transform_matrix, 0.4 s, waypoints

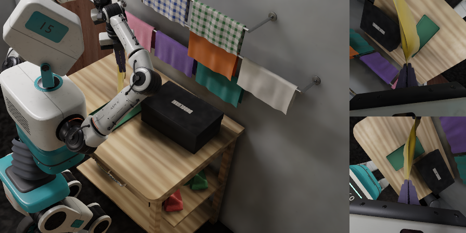R 360 -52 354, 12 -3 -99, 82 -56 12, 2. L 473 121 351, 32 -10 -94, -77 55 -32, 3. Base. Camera -470 -1209 1480, 50 51 -70, 75 -65 7
right matrix: 0.559 0.820 0.119 0.360 0.828 -0.560 -0.032 -0.052 0.041 0.116 -0.992 0.354; gripper: 0.002
left matrix: -0.553 -0.770 0.319 0.473 -0.827 0.554 -0.097 0.121 -0.102 -0.317 -0.943 0.351; gripper: 0.003
base: 0.000 0.000 0.000

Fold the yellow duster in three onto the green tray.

right matrix: 0.725 0.688 0.037 0.347 0.688 -0.725 0.017 -0.043 0.039 0.013 -0.999 0.345; gripper: 0.000
left matrix: -0.715 -0.629 0.304 0.493 -0.686 0.715 -0.133 0.102 -0.134 -0.304 -0.943 0.343; gripper: 0.005
